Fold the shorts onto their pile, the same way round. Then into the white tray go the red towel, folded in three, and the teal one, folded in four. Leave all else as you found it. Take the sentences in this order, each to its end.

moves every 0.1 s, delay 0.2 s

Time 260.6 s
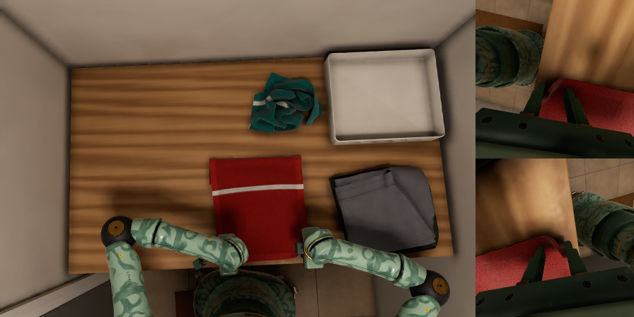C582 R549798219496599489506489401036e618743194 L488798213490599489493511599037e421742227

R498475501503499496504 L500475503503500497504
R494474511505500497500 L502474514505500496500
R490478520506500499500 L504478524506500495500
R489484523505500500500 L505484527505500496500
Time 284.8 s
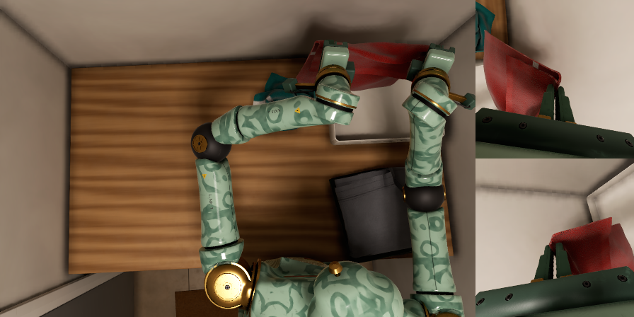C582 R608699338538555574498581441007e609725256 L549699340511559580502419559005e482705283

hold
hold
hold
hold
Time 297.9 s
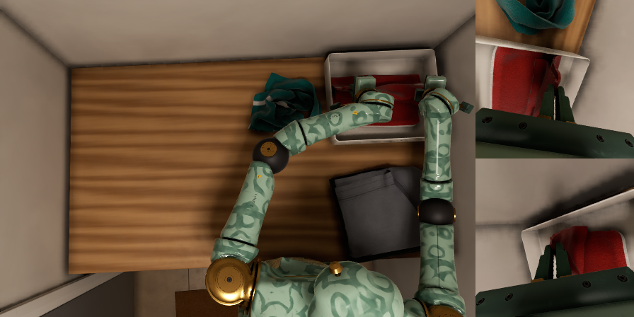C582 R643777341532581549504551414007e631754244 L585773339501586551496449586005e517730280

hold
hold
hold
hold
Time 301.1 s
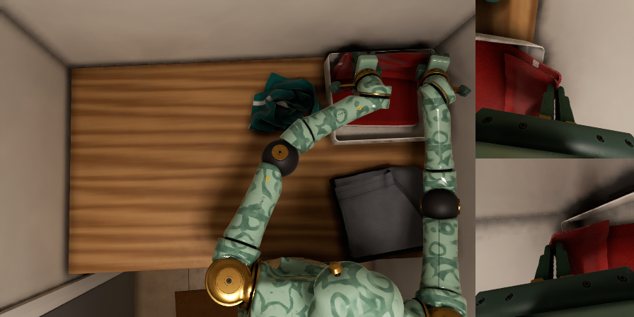C582 R643768363531560573503577436007e629744250 L585764361500564577497423564005e523727278

hold
hold
hold
R499508478494500500500 L499507478494500500500e496500501
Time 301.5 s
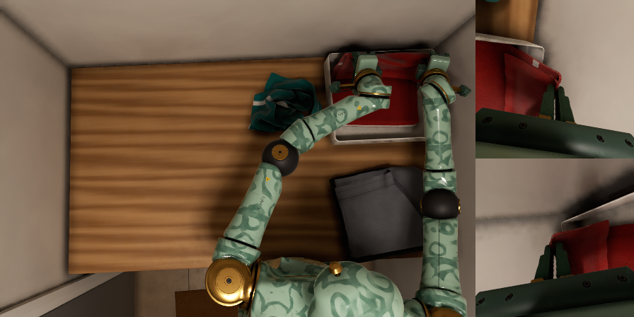C582 R643768363531560573503577436007e629744250 L585764361500564577497423564005e523727278

R499516459488500499500 L499514458488500499500
R500519450484500499500 L500516450483500499500
R501515456483500499500 L501514456482500499500
R501510472488500500500 L500509472488500500500
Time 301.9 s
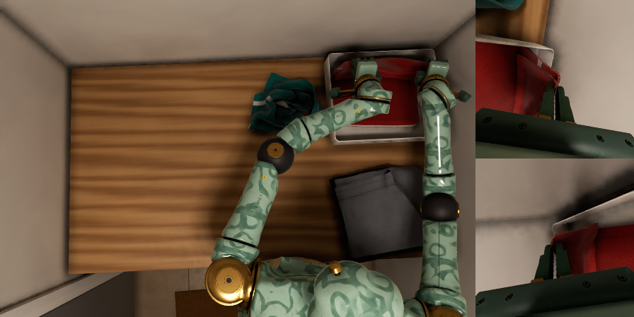C582 R643772356532566568503571430007e631751246 L585767354501570572497428570005e519728279

R500504488 L499504488
R499501496498500500500
L500500497499500500500
hold
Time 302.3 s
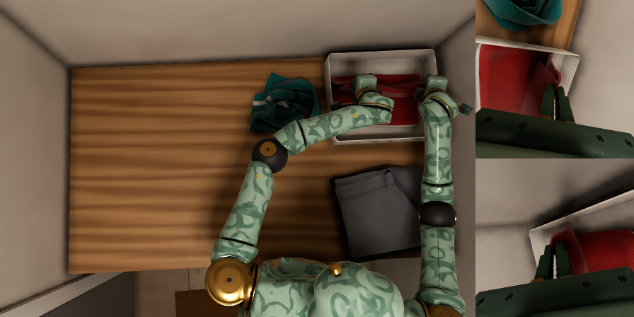C582 R644776344532576557503559420007e632756243 L585771342501580560497440580005e517730280

L499499498
hold
hold
hold
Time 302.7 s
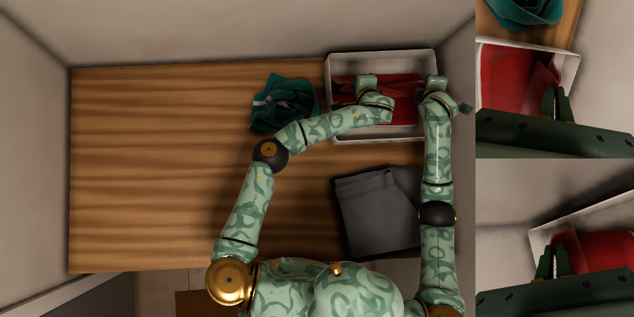C582 R644776344532576557503559419007e632756243 L586771342501581559497441581005e517730280

hold
hold
hold
hold
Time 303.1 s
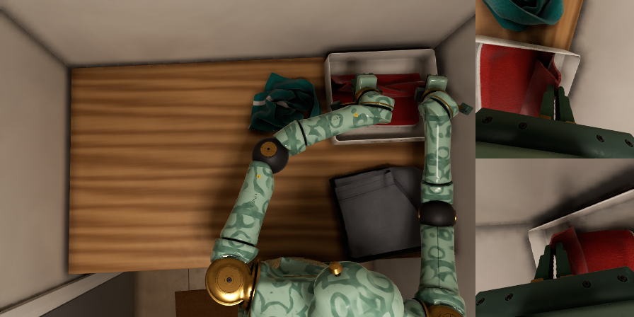C582 R643776344532576557503559419007e632756243 L585770342501581559497441581005e517730280

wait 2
R499503494498500500500 L499504494498499500500
R499507490495500500500 L499508489495499499500
R499513485492500500500 L499514483492500499500
R499516480490500499500 L499518480489500499500
R499517478489500499500 L499520478488500500500
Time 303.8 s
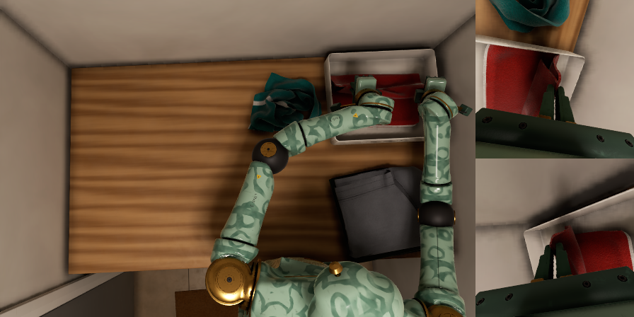C582 R643778342532579553503555417007e632756243 L585773340501583556496445583005e517731280

R499517479488500500500 L500520477488500500500
R500517480488500500500 L499521477488500499500
R500516480489500499500 L499520478488500499500
R500515480489500499500 L500520479488500499500
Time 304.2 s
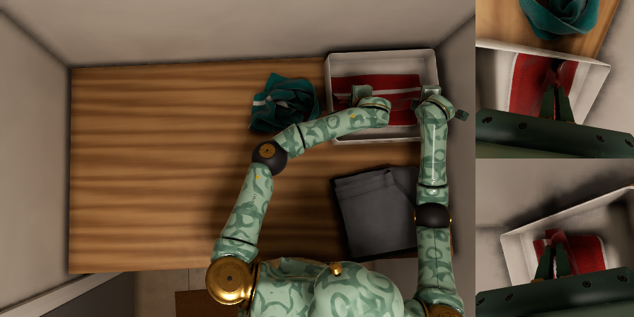C582 R643786333532587538504539408007e630759242 L586782330502592539496461592005e517735279

R500515481488500500500 L501519478488500500500
R500514483488500500500 L500520478488500500500
R499511485488500499500 L499519479489500499500
R499507489490500499500 L499516483490500499500
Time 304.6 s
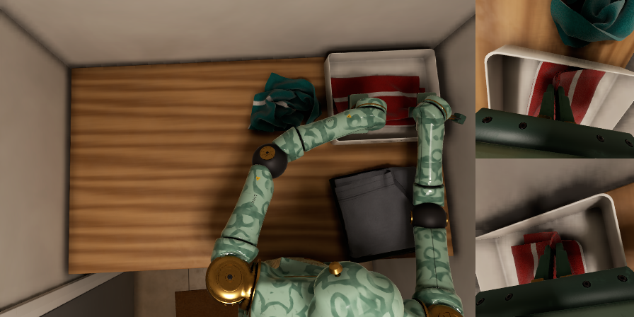C582 R644792327533591525504525403007e629760241 L586790323502597525496475597005e517738278

R499503492493500500500 L499510488493500499500
R499501495496500500500 L500505492496500500500
hold
hold
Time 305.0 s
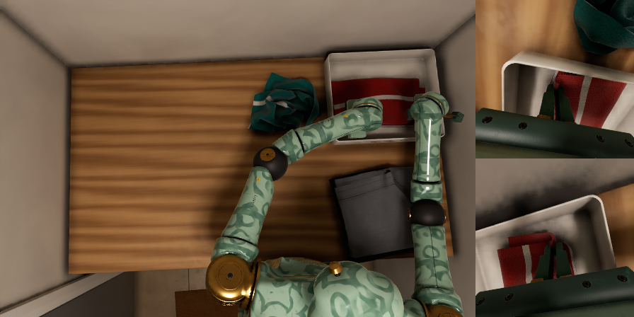C582 R644795323534593513504513401007e626758243 L586796317503599513496487599005e518742276

hold
R500499497500500500496 L499499497500500500510
R500499495500500500512 L499499496500500500513
R500499493 L499500494
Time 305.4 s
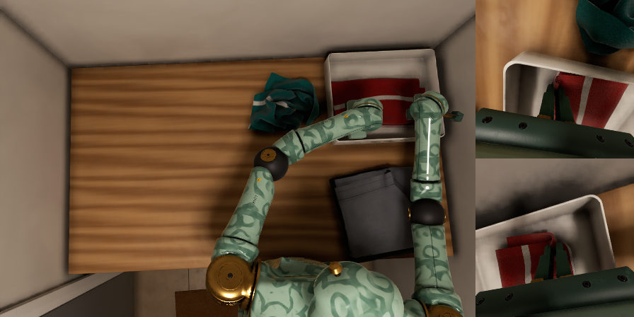C582 R644795323534593513504512401007e626758244 L586796317503599512496488599007e518742276

R499499492500500500511 L499499493500500500511
R499498492e505500499 L499498493e500497501
R499495492501500500503e505500499 L499494493501500500503
R499485492502500500500 L498484493502500500500
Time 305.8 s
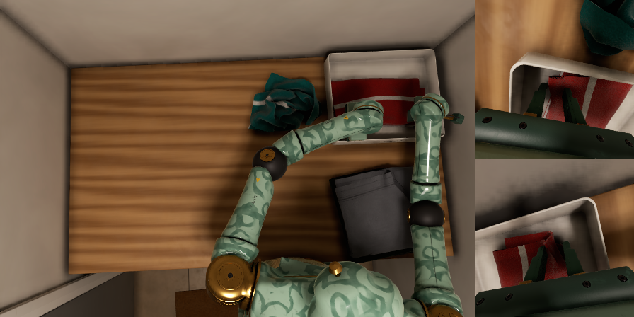C582 R644795321534593513504512401029e626759243 L586796315503599512496488599029e518742276

R497474493504500500503 L497473492503500500503
R493467493506500500500 L494467492505500500500
R491465492508500501504 L491467491507500500504
R488463491510500501500 L488466490508500500500
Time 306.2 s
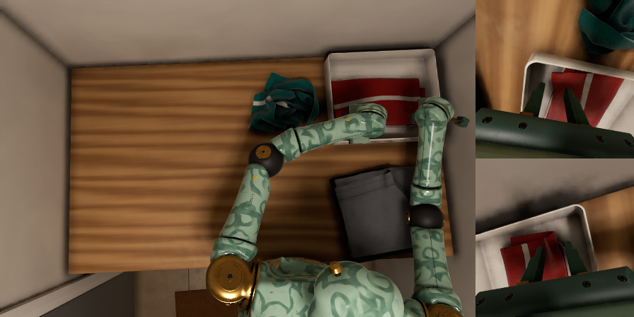C582 R643785319534592518504518402035e626762241 L585786312503598517496483598035e513738279

R486462490511500500500 L485466489509500501500
R487468491508500500500 L485471489507500501500
R490476493506500500500 L489479491505500501500
R494487496 L494489496
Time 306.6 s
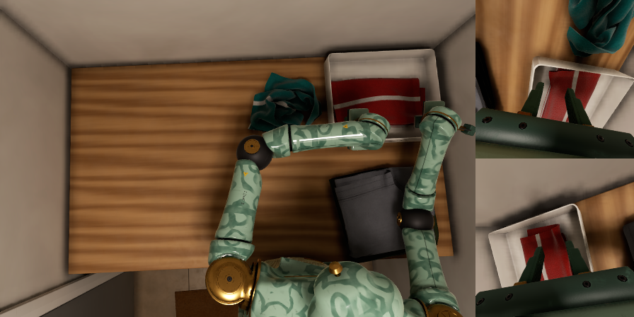C582 R639772316533589530504531405039e622765240 L580774309503596529496472596039e507733282

hold
R499499499
hold
hold
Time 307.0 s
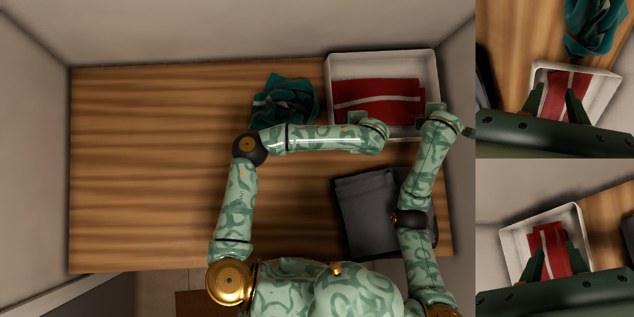C582 R637768315533588534503534406039e618765240 L578770308502595531496469595039e504729283

hold
R499497500500499500500 L498497501500503501500
R498494502501498500500 L496494504500506502503
R498489505501497500500 L493491507499511503500
R498487507502496500496 L491489510499515503500
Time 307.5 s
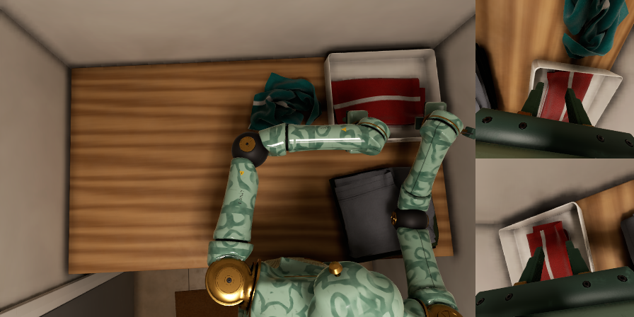C582 R637767316532588534504534406039e618764241 L578770309502595531499469595039e504728283

R498486508502496500500 L491488512499517504500
R498485508502496500500 L491488512500517505500
R498485508502496500500 L491487512500517505500
R498485508502496500496 L490488512499517504503
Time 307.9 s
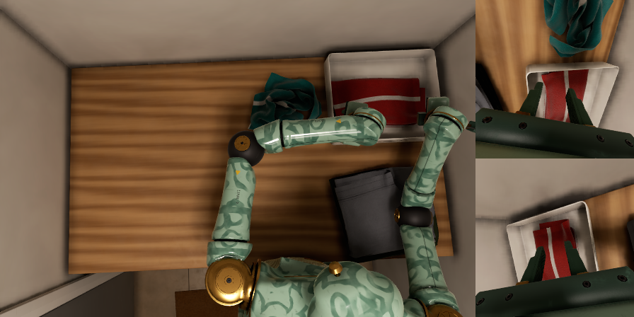C582 R636762319531588537508536407035e619761243 L575766313503596529518471594042e502727284

R498485508502496500500 L490488512499517504500
R497485507502496501500 L491488512499516505500
R497485507502496501500 L491487512500517505500
R498486507501496500497 L492487511500516504500
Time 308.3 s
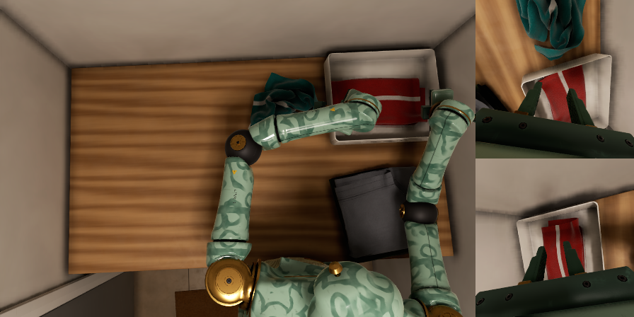C582 R636756324528587541514539409031e621755246 L571760319504596526546475585045e500725284

R498488506501497500500 L492490509500513503500
R498492503501497500500 L495494505500509502500
R499496500 L497497502
L499498500500501501500
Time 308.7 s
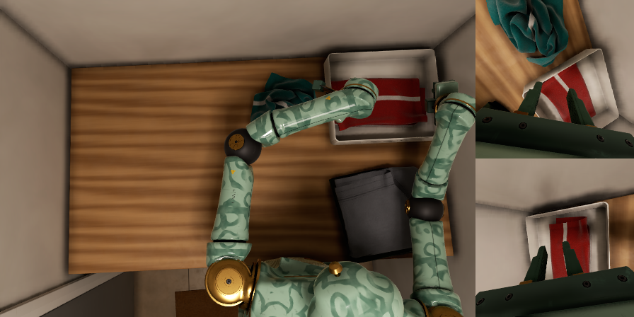C582 R635751327526586544518540410028e622751248 L568756324504597525563478575045e500724284

R499499498
hold
hold
B498506500
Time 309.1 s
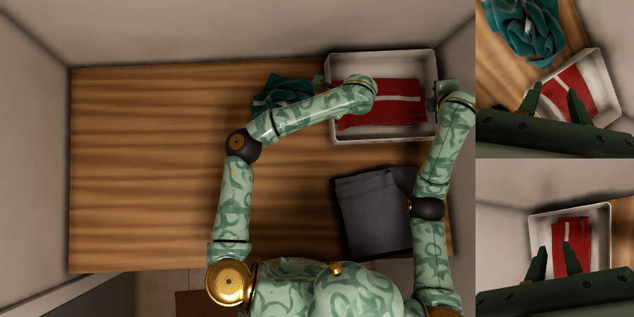C582 R635750328525586544520540411028e623751248 L567755325503597525566480572045e500723284

B493515499
B489527498
R493495491 B485536498
R492492486 L495493487 B482543498
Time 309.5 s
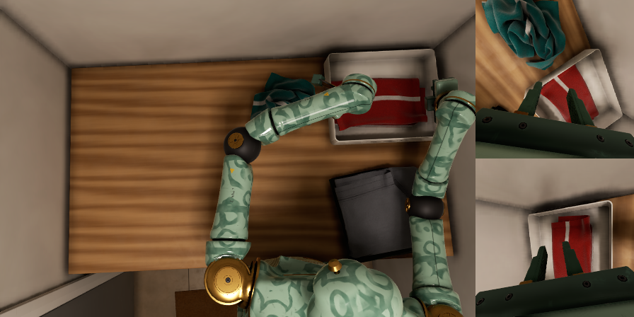C582 R634751329525586544519540410028e620751248 L566756326503597524566480572045e497723284

R494494487501500500500 L497494489 B480550493
R496498493 B480553490
R492500498 B480547498
L499498497500500499500 B483538501
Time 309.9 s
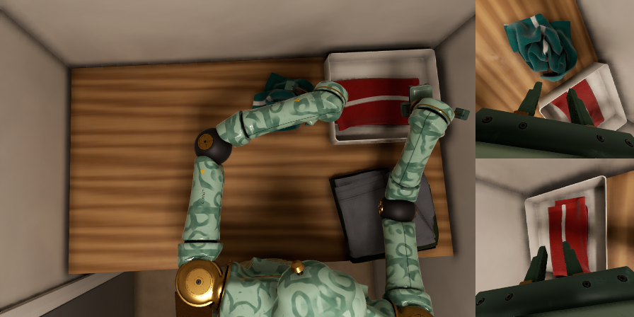C582 R617749323526586545518541411028e601753243 L548755320503597525567479571045e478722281

B486529501
B490519501
B495509501
hold
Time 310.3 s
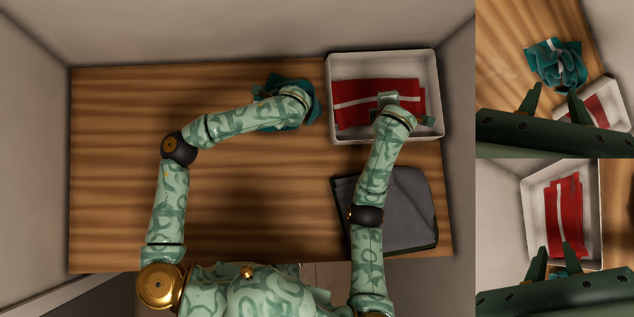C582 R597749319526586545518541411028e581753240 L529755318504597525567479571045e459722278

L502499497
hold
hold
R494498496
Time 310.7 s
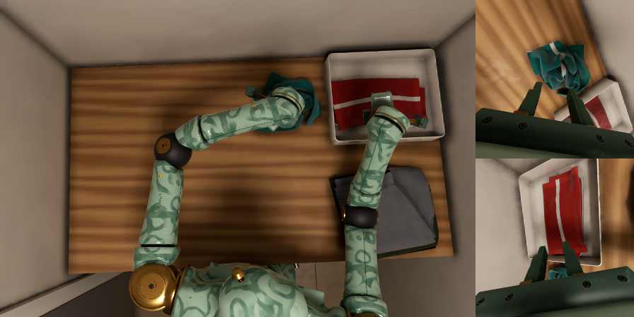C582 R595750319526586544518541410028e579753240 L527755317504597525567479571045e456722278

hold
hold
hold
hold
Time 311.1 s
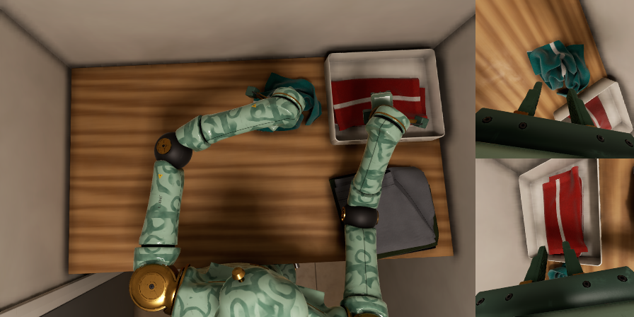C582 R594750319526586544518541411028e578753240 L527755317504597525567479571045e456722278

Re518489502
R496499495e532486500
R497499494e544481498
Re548475496
R499500493e547470495
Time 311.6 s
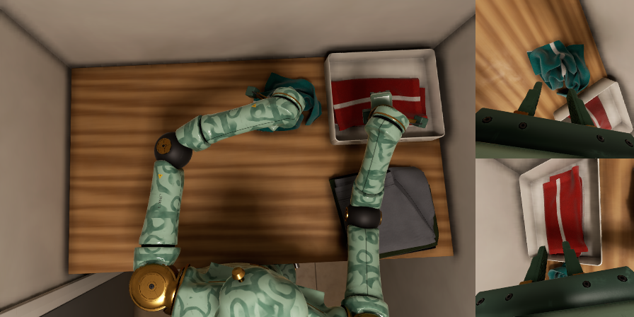C582 R594749319526585545518541411028e582752239 L527755317504597525567479571045e456722278

Re541466496
R500499494499501502500e532465497
R500498496e523465499
Re517466499
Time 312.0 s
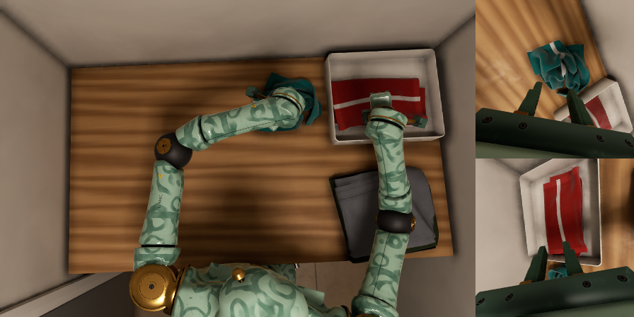C582 R594750319527585545519541411028e605740235 L527755317504597525567479571045e456722278

Re511467500
R499498497501500501500e506469501
Re499480503
hold
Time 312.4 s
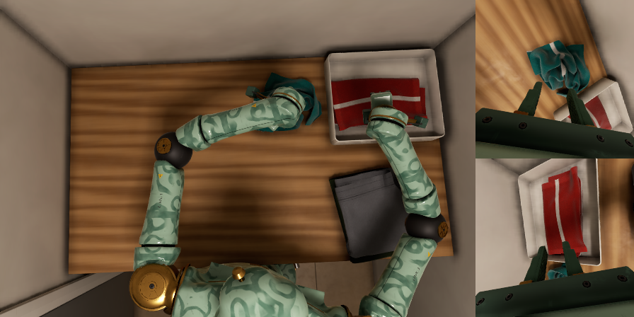C582 R594750319526586544518540410028e613729233 L527755317504597525567479571045e456722278

hold
hold
hold
R496502496499498499500 L500501500501502500500
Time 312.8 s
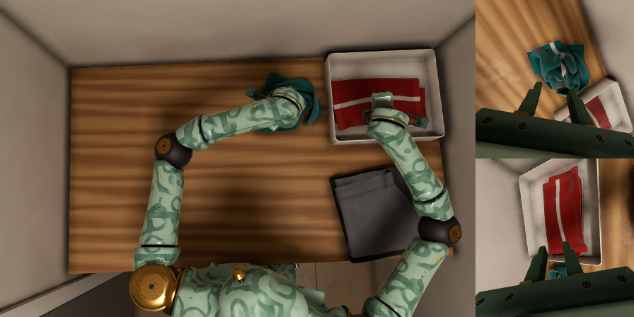C582 R594750319526586545518541411028e616723231 L527755317504597524567479571045e456722278

R493505497498496499500 L500504503503504501500
R488510497497493498500 L500509508504507503500
R485513498497491497500 L500513512506510504500
R482516498496489497500 L500517515507513505500
R481517497496488496500 L501518517507514505500
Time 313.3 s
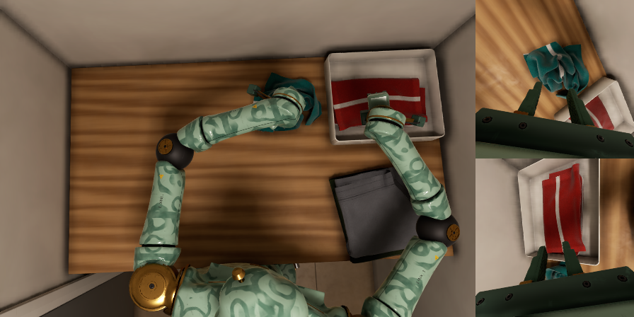C582 R592752319525586544524538411028e615724232 L527757320503596527572479566045e457725277

R480518497495487496500 L501518517508515505500
R480518498495487496500 L501518517508515505500
R480518498495488496500 L501518517508515505500
R480518497496488496500 L501518517508514505500
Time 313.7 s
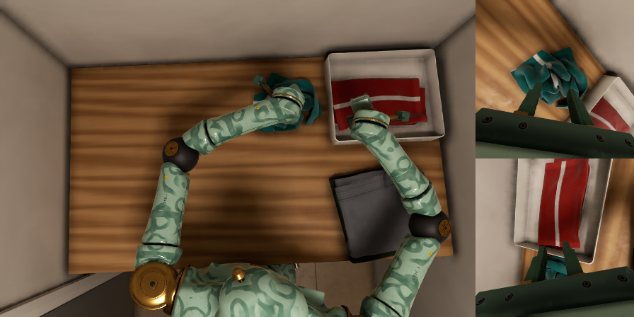C582 R585759319522588542541531414028e612728234 L528765328503593536585479549045e460731276

R480518497496487497500 L502518516508514505500
R481518497495487497500 L502518517508515505500
R481518497495488496500 L502518517508515505500
R480518497495487496500 L501518517508515505500
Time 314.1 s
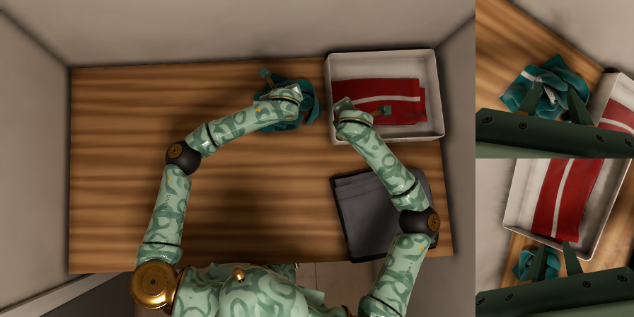C582 R577767320520589540558522422028e607731236 L529773336504589545594482528045e461736275

R480518497495487496500 L501517516508515505500
R481518497496487496500 L503517515508515505500
R481518497496487496500 L504517514508516505500
R481517497495488497500 L505516513508516504500
